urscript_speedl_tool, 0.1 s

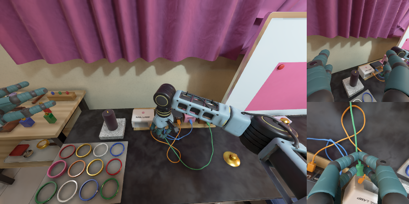R 42 479 326, 0 100 -3, -86 -1 -51, 0, tips 18 -2 130, 19 6 132, -19 18 131, -19 -9 131. L -326 197 260, 51 7 86, 85 -16 -49, 112, tips 19 66 131, 19 -66 131, -19 -66 131, -19 66 131. Base. Camera 557, 0 66 75, 100 0 0

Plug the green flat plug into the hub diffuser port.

speedl(in_tool([-0.054, -0.179, 0.063, -0.07, 0.04, 1.17]), a=5) # right
rq_move(255) # right
set_thumb([0.000, 0.000, 0.000]) # right
set_index([0.000, 0.000, 0.000]) # right
set_middle([0.000, 0.000, 0.000]) # right
set_ring([0.000, 0.000, 0.000]) # right
speedl(in_tool([0.000, 0.000, 0.000, 0.00, 0.00, 0.00]), a=5) # left
rq_move(0) # left
set_thumb([0.000, 0.000, 0.000]) # left
set_index([0.000, 0.000, 0.000]) # left
set_middle([0.000, 0.000, 0.000]) # left
set_ring([0.000, 0.000, 0.000]) # left
set_base([0.000, 0.000, 0.00])
